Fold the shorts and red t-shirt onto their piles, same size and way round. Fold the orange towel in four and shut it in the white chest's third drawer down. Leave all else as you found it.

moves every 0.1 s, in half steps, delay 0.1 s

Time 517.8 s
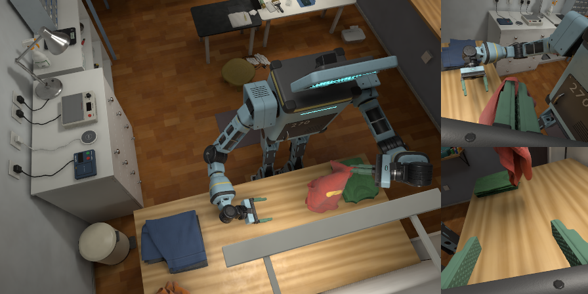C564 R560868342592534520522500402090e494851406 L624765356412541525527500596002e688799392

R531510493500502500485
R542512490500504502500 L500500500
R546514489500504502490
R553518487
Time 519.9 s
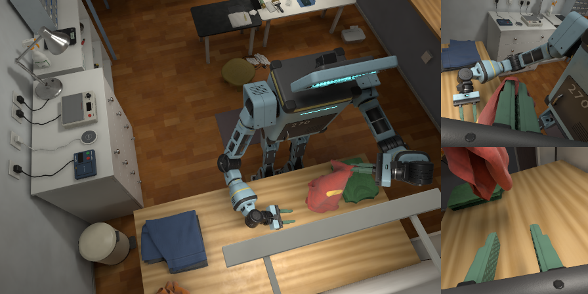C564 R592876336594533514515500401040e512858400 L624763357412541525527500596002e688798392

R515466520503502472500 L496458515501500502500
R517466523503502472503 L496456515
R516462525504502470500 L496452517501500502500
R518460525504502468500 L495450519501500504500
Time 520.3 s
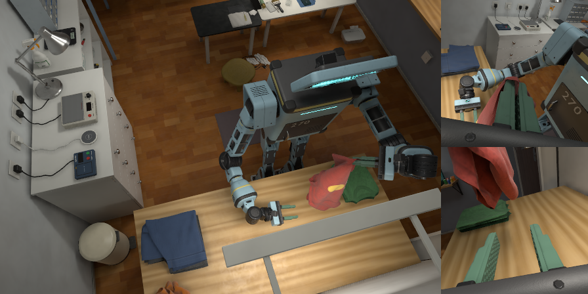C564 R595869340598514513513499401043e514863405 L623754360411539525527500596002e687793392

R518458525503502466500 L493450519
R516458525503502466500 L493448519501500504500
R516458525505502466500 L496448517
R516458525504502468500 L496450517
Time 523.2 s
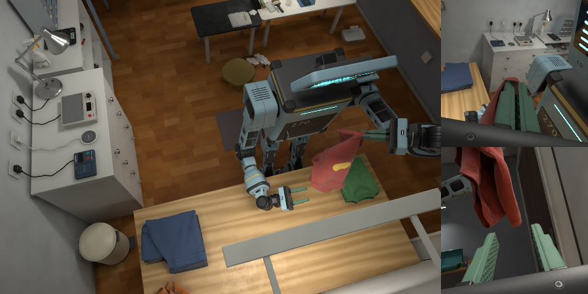C564 R604845354586450507508500400043e534874424 L620725371409534525526500596002e683773394

R526482503 L500500500
R531480502500500500497e505500495
R532478502e508500494
R532478502
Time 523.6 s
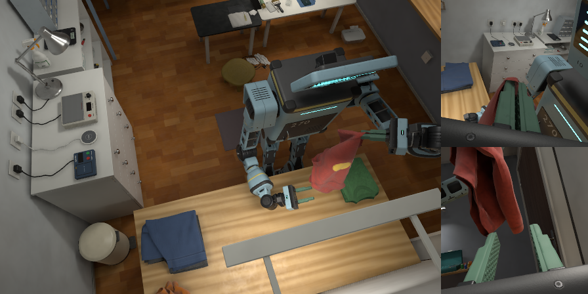C564 R610841355586450507508500400040e536874423 L620725371409534525526500596002e683773394

R534476503
R536478503
R534482503502500500500
R532482502502500500497
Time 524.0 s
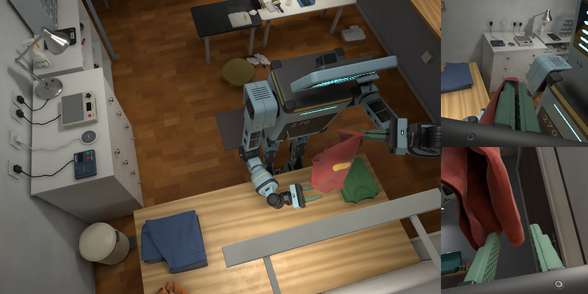C564 R618837355586450507508500400040e540874422 L620725371409534525526500596002e683773394

R527484501
R522486502
R512494501
R504498501
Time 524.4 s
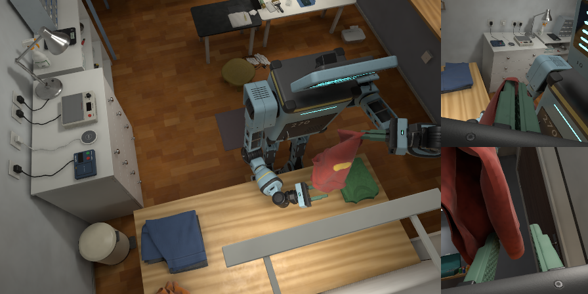C564 R623833356586450507508500400037e543874420 L620725371409534525526500596002e683773394

hold
hold
hold
hold
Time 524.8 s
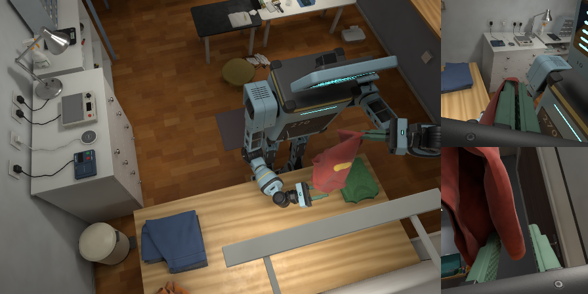C564 R623833356586450507508500400037e543874420 L620725371409534525526500596002e683773394

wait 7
R500500500500500500463
hold
hold
hold
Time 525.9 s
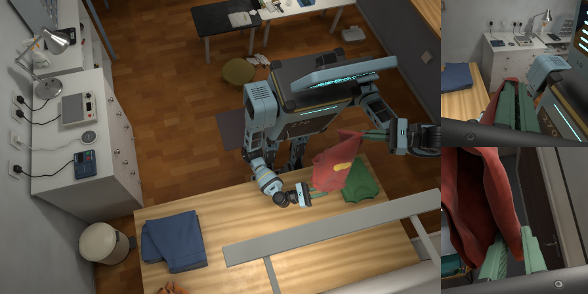C564 R623833356586450507508500400011e543874420 L620725371409534525526500596002e683773394

hold
hold
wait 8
R488496497499500506500 L511506499500498500500
R477490494497500512500 L521510497500494498500
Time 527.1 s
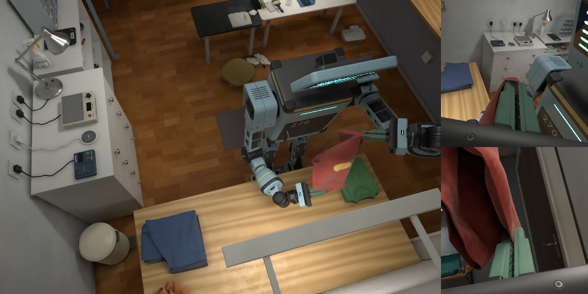C564 R623833356586450507508500400002e543874420 L620725371409534525526500596002e683773394

R468486490498498514500 L531514493501492496500
R466486489498498516500 L533514494499490496500e533510507
R464484489497498518500 L534518494499490496500e537512508
R461480490497498518500 L538518495499488496500
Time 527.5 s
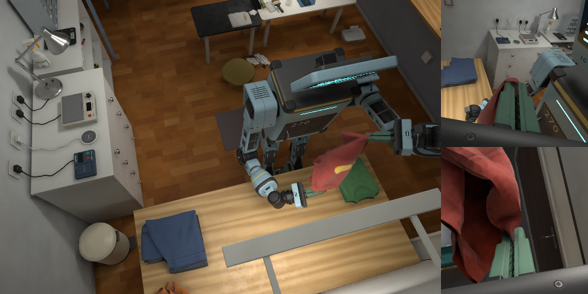C564 R617831354591459508509500400002e535873417 L625728370409536519520500598002e688775394

R458478487497496520500 L541520494501488494500
R458478487496496522500 L541524492501488494500
R458476485496498522500 L543526493500486494500
R458472487498498522500e440462462 L545526493500486494500
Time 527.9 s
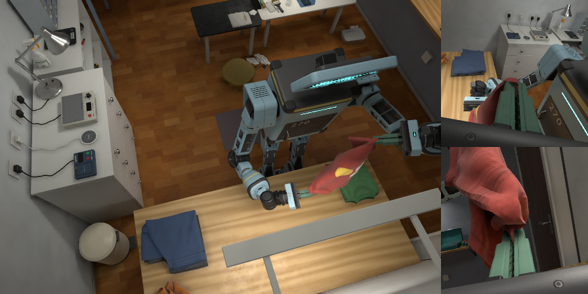C564 R608826351596474511511499401002e524868410 L634732368409540511512499599002e696779396

R460470488498496524500 L545526493500486494500
R462468486496496524500 L544528491500484494500e546518522
R466468487497496526500 L546532491500484494500e555516529
R470466488497496526500 L546532491500484494500e551516528
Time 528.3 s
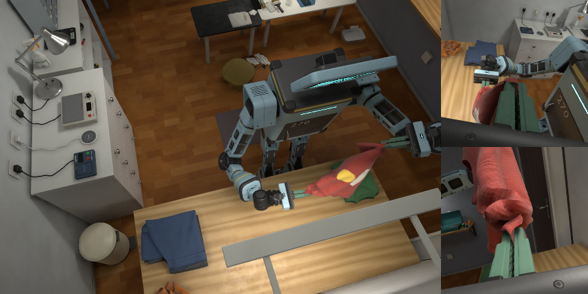C564 R599820348599491513513499401002e512859401 L643738367410544501500499600002e704783399

R474464487495498528500 L545534493500484494500
R476462488495498528500 L543536493502486492500
R478458488495498528500 L543534493502486492500
R480460489494500530500 L541536492502488492500
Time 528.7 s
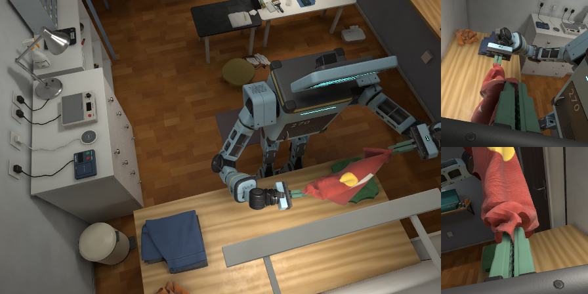C564 R593812345598511515515499401002e504847391 L653746365413548491489499599002e714787404

R481458487494500530500 L541538494502488492500
R481456487497500528500 L541538494502488492500
R481454487497500528500 L539538493502486492500e534514529
R483454487495500528500 L537536493502488492500e540508537
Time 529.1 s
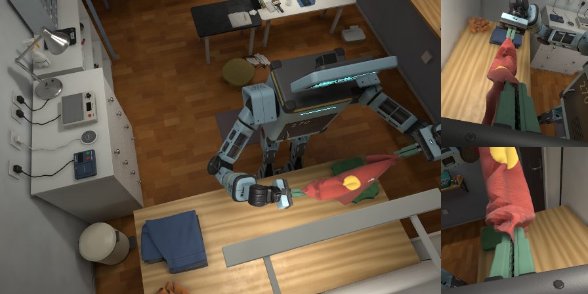C564 R589803342593533514515500401002e500833382 L662754363417553484480499598002e719791409

R485452488495498528500 L534538494502488492500e535510534
R487454488495498526500 L534538494501488494500
R487452486496500524500 L532536496501488494500
R489454487496500524500 L530536495501490494500
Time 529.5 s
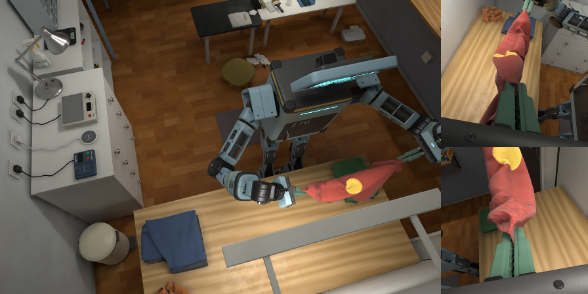C564 R585793340585551514516500401002e502819373 L669762362422558477471499596002e726794415

R492456490496500524500 L526534496501490494500
R494458492495500521500 L524532496501490494500
R494460492495500519500 L524530496501492494500
R496462491497498518500e516440486 L520528495501492494500
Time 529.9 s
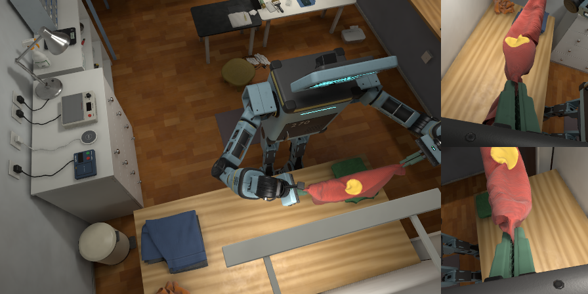C564 R583783337575565512516499401002e507805367 L675769361426561472464499593002e730798420

R498466491498500516500e508438494 L517526496501492496500
R499472496497500512500e502446499 L515522498501494496500
R499482498498500508500e500468500 L508512500
hold
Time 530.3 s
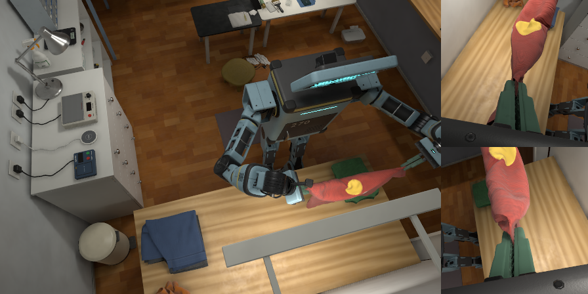C564 R583776336567574511516499401002e510793365 L679775360430564469459500591002e732800423

hold
hold
hold
hold
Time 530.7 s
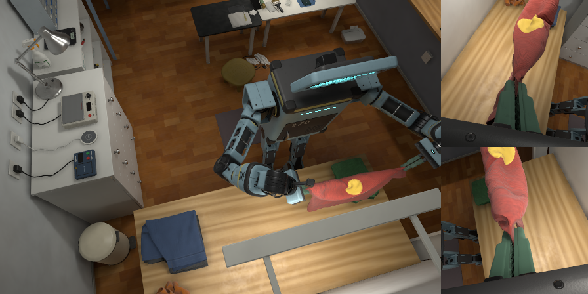C564 R583775335566575510516500401002e510791365 L679775360430564469459499591002e732801423

hold
hold
hold
hold
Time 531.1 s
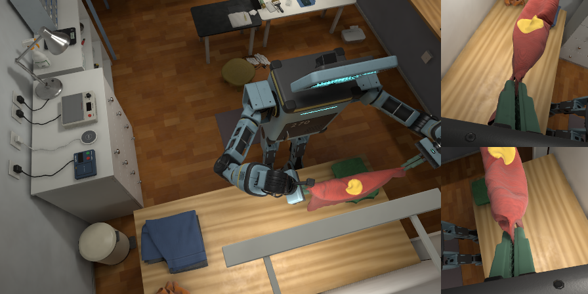C564 R583775335566575510516500401002e510792365 L679775360430564469459499591002e732801423

hold
hold
hold
hold
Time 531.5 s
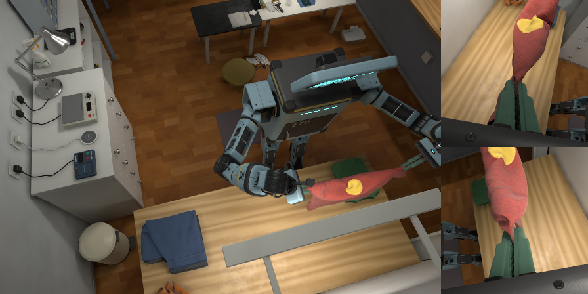C564 R583775335566575510516500401002e510792365 L679775360430564469459499591002e732801423

hold
hold
hold
hold
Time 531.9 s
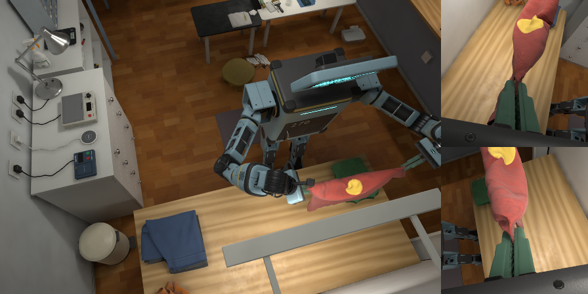C564 R583775335566575510516500401002e510792365 L679775360430564469459499591002e732801423

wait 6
R507484504500498498500e500484502 L500510500497500503500
R514468508501498496500e500470502 L500522502497500505500
R520456509501500494500e507468498 L499530504496500507500
R524454510502500492500e516474494 L497534505496500509500
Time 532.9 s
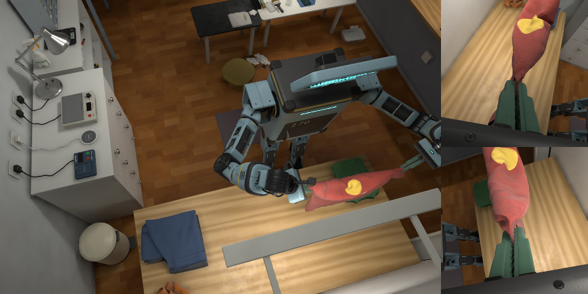C564 R584772336567574511517500401002e510788365 L679778360429563468459500591002e733803424

R526448511501500490500 L495538505495502511500
R528444513501500490500 L495540503495502513500
R529446514502500490500 L493546502495502513500
R533444515502498490500 L493546504495502513500
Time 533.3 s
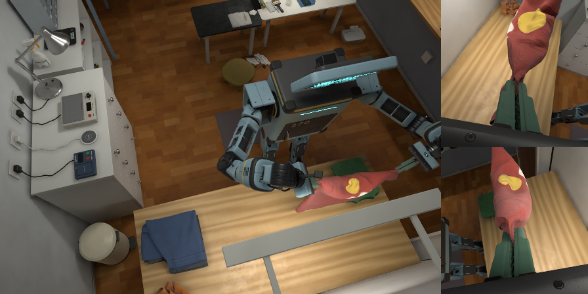C564 R590761338571569512516500401002e514783364 L678786361424555467460500592002e735812429

R535446515502498490500 L491546504495502513500
R537450516502500490500 L489548503494502515500
R537454516501500490500 L481550501494504517500
R537456516500500492500 L473548499492504516500
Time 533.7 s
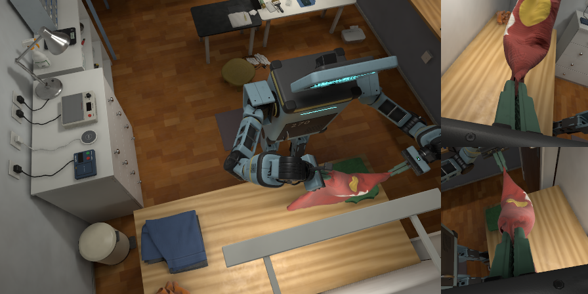C564 R597749341576564513517500401002e521777362 L676796362418546466461500592002e735823436

R537458516502500492500 L466546495492502516500
R537462516502500490500 L460546494494502517500
R535466515501500490500 L454544492494504517500
R533468515500500492500 L451540491494504515500
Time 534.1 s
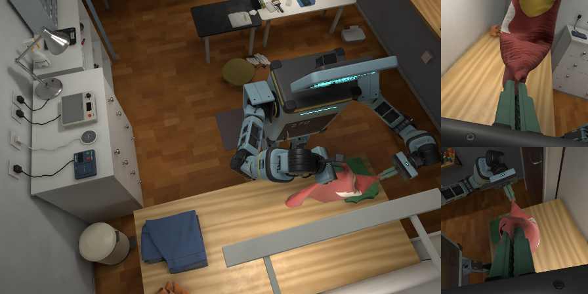C564 R605741345580559514517500401002e527772362 L669806361412533465463500593002e731835440

R531472514501500494500 L451538491495502513500
R530476512501500494500 L453536492495500513500
R527482509501500494500 L458532493495502511500
R521486507501500494500 L464526495498502510500
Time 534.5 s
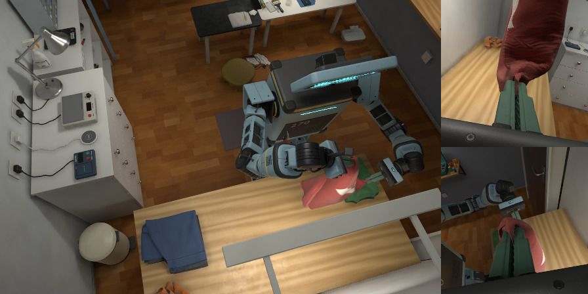C564 R612734348582555514517500401002e532769362 L659814359409522466465500594002e724844441

R511492505 L479514495
L492504498500500502500
hold
hold
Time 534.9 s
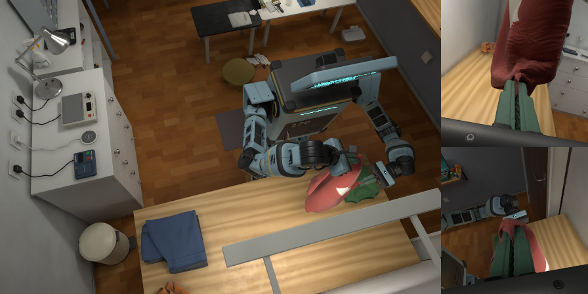C564 R615733349584553514517500401002e534768362 L654818358407517467466500594002e720848441

hold
hold
R500500500
L500500500500500500538
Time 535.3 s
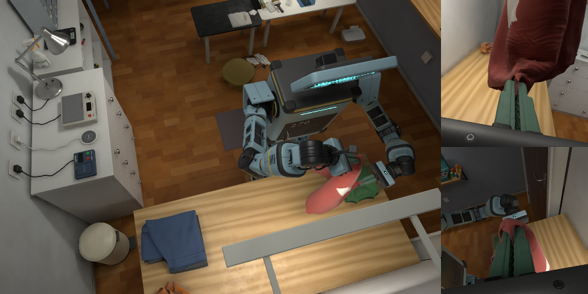C564 R615733349584553514517500401002e533768362 L654818359407517467466500594002e720848441

hold
L502502500
hold
hold
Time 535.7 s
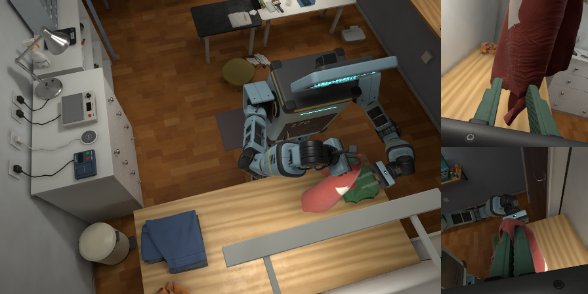C564 R615733349584553514517500401002e533768362 L654818359407517467466500594038e720848441

hold
hold
hold
hold
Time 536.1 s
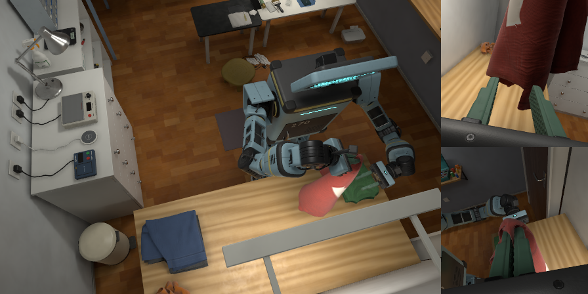C564 R615733349584553514517500401002e534768362 L654818359407517467466500594040e720848441

hold
hold
hold
L515506506
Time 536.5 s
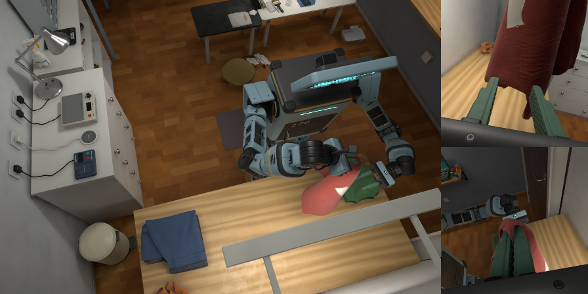C564 R615733349584553514517500401002e534768362 L654818359407517467466500594040e720848441

L529512509500502500503
L543516511e516494525
L548520512500500500506
L552520513
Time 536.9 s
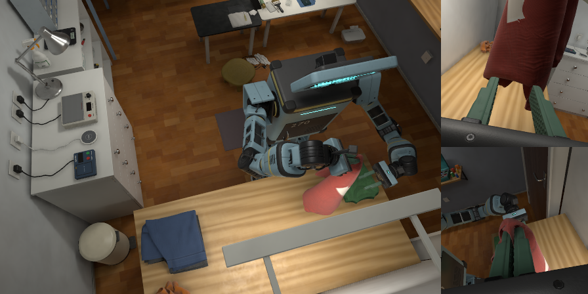C564 R615733349584553514517500401002e534768362 L659820360407517467467500594040e722848444

L554524514500500498508
L552522513
L550520513
L542518513
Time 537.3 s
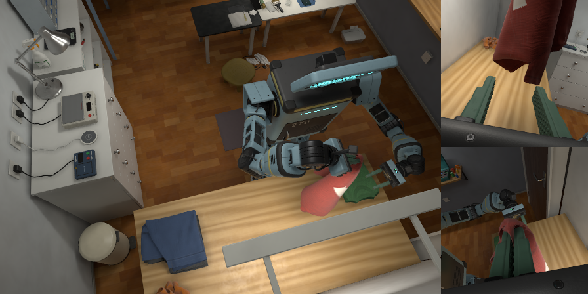C564 R615733349584553514517500401002e533768362 L671825363407518467466501594048e725848451

L535514509
L519508505
hold
R500500500
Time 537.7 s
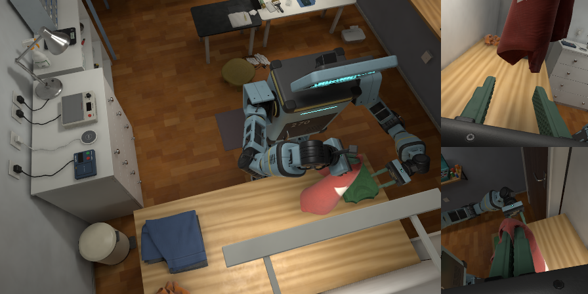C564 R615733349584553514517500401002e533768362 L678827365407518467467501594048e726847454

hold
hold
hold
hold
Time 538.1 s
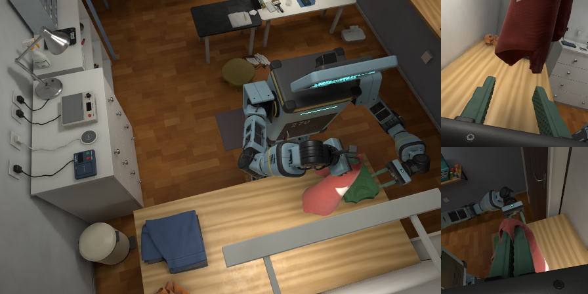C564 R615733349584553514517500401002e533768362 L678828365407518467467500594048e727847454

hold
hold
hold
hold
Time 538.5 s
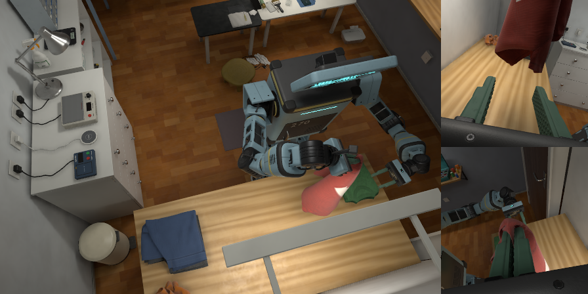C564 R615733349584553514517500401002e533768362 L678828365407518467467500594048e726847454

hold
hold
hold
hold
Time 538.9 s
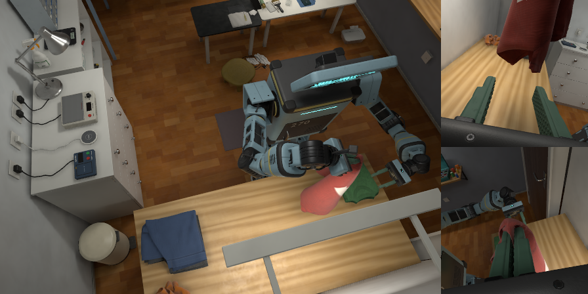C564 R615733349584553514517500401002e534768362 L678827365407518467467500594048e726847454

hold
hold
hold
hold
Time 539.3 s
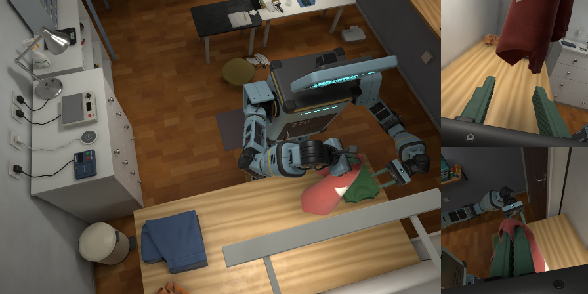C564 R615733349584553514517500401002e534768362 L678827365407518467467500594048e726847454

hold
hold
hold
hold
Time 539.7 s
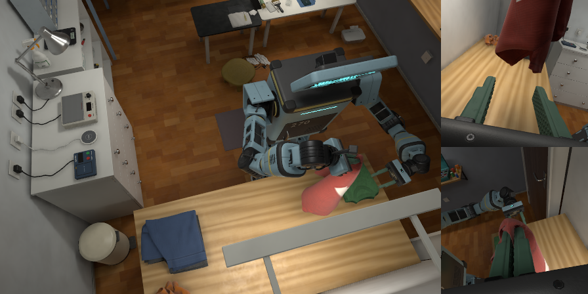C564 R615733349584553514517500401002e533768362 L678828365407518467467500594048e726847454

hold
hold
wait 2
R501500496500504500500 L494500499500498502500
R501500494500508500500 L490500498497496505500
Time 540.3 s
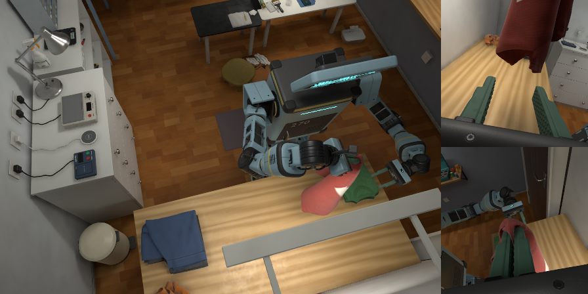C564 R615733349584553514516500401002e533768362 L678827365407518467466500594048e726847454

R500500494500512500500 L486498497496494507500
R500498492498514500500 L485498496494492507500
R501498490498516500500 L483498496495492505500
R501500490500516500500e484494504 L483498496494490507500
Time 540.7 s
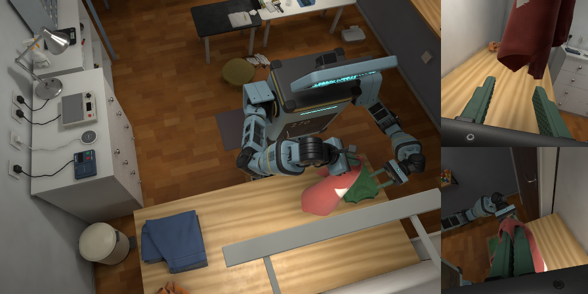C564 R615733347585553506507500400002e532768362 L675827364408512462462502592048e724850456

R501500488500518500500 L483498496494490509500
R501500488500520500500 L481500495494490509500
R501498488500520500500 L479498495494490509500
R499500487500520500500 L479498495494488509500
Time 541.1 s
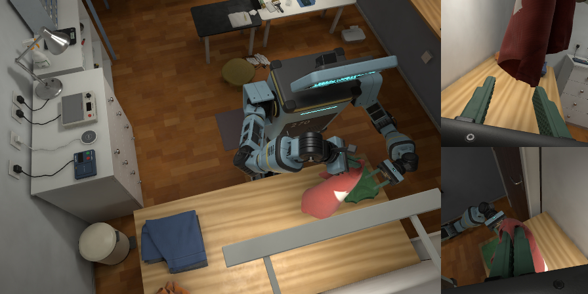C564 R616733344585553494493500400002e529767363 L671827363411505455455504589048e721854458

R500500485500522498500 L479498495492488508500
R500500485500522498500 L479498495491488510500
R500498485500522500500 L477498494491488510500
R499498487500524500500 L477496494491488510500
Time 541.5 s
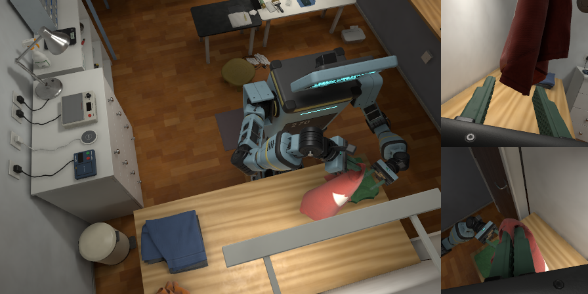C564 R615733341583553481478500402002e527766364 L666827362415496447447505585048e716859461

R499500487500524500500 L477498494491486510500
R500502485500524500500 L477498494493486511500
R498500483500524500500 L477498494493486511500
R498498485500524500500 L477496494491488510500
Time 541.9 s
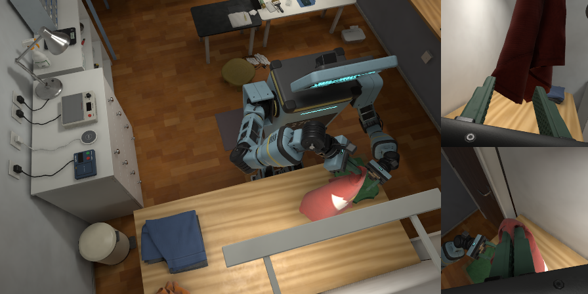C564 R615733338578553467461500408002e526764365 L662826360422487439438506578048e709864464

R498500485500524500500 L477498494491488510500
R498500485500524500500 L477498494491488510497e466518510
R497500487498524500500 L476498496491486510500e466518512
R499500487498524500500e498482508 L478496496491486510500e458518510
